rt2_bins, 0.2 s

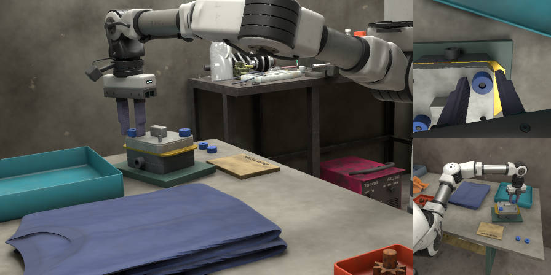R 795 -89 99, 1 0 -100, 78 -62 1, 34. Base. Camera 696 1056 328, -5 -97 -22, -100 6 -6

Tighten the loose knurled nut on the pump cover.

0 128 128 128 128 128 128 255 128 128 128
